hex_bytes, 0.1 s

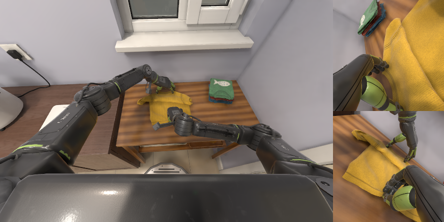R 22 569 303, -7 99 11, -14 -12 98, 0, tips 16 45 122, 21 57 125, 4 55 124, -12 53 122, -28 56 110. L -10 583 525, 1 98 21, -100 2 -6, 92, tips 15 7 124, 21 -100 125, 4 -100 125, -13 -100 122, -27 -98 106. Base. Head 0 57. Camera 598, 0 84 54, 100 0 0

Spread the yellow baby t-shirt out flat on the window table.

8137B87F1817804802FFF8008008008008008008008008008008008008008008008008008008008008000E3800800800800800800800800800800800800800800800800800800800800
